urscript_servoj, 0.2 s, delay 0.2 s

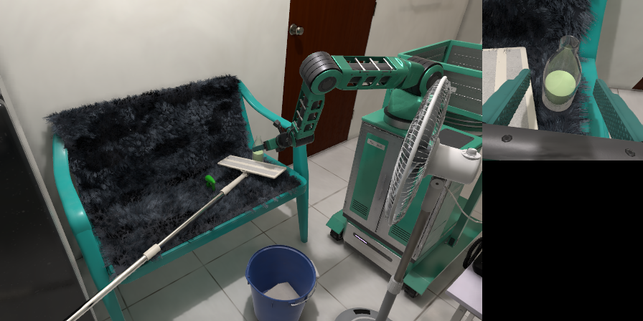R joints 11 77 -24 117 33 -23 -91, 581 -565 536, -4 -82 -57, -100 5 1, 89. Camera 1495 494 1331, -50 -68 -53, -81 59 0
servoj([0.1978, 1.3376, -0.4205, 2.0479, 0.5788, -0.4007, -1.5912])
rq_move(77)

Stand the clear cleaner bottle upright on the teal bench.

servoj([0.2632, 1.4175, -0.4387, 1.9318, 0.5416, -0.4097, -1.6260])
rq_move(99)
